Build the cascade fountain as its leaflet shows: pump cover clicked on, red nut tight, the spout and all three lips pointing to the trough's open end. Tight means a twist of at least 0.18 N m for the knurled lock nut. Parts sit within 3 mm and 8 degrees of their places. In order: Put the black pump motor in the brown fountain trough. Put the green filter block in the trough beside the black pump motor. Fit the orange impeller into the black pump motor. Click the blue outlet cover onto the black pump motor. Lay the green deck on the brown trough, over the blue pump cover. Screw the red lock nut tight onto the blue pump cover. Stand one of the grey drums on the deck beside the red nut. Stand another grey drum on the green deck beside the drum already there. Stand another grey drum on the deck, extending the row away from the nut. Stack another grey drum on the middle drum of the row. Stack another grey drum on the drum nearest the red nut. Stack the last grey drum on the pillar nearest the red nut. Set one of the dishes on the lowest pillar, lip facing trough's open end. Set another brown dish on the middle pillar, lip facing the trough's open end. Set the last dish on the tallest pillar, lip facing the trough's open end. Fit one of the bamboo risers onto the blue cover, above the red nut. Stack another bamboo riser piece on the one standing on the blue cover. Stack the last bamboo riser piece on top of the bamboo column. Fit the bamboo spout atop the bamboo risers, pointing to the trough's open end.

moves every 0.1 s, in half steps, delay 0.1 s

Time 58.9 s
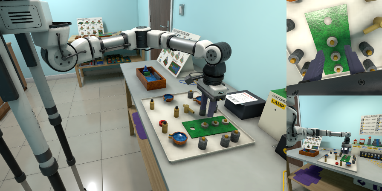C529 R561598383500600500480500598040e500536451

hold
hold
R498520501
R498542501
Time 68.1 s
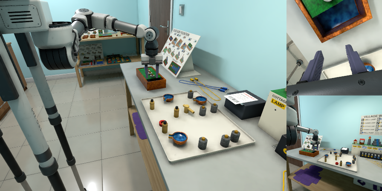C529 R513593465500600501600500501045e426517491

R514504375498526501500
R513506373498526501500
R513506373500524500500
R514504375500524500500
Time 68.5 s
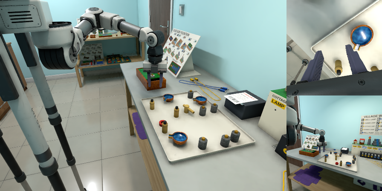C529 R515595435500600501598500480045e444516488

R514504375497522499500
R514504375497520499500e599510465
R513506376500520500500e603512456
R512508385500518500500
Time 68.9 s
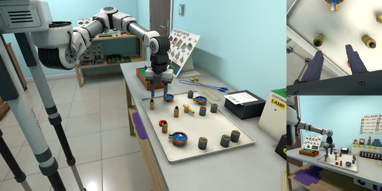C529 R517595411500600500594500466045e460516483

R512512398500512500500
R509516422500508500500
R505518446
R503510474497502499500
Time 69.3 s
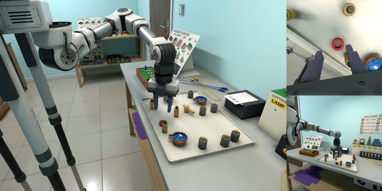C529 R519598392500600501591501458045e479518471

hold
hold
hold
R502522499500504500500
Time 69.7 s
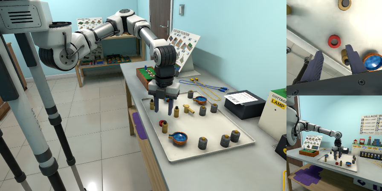C529 R519599390500600500591500458045e481519470

R500542500500506500500
R500554500
R500554500
R500544500
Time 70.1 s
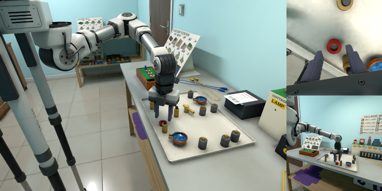C529 R519609390500600500590500456045e483524469

R500530500
R500516500
hold
hold
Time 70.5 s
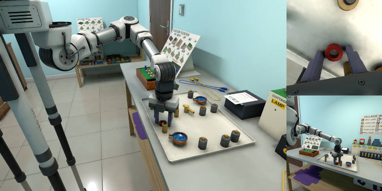C529 R519614390500600500590500456045e484527469

R500498500500500500475
hold
hold
hold
hold
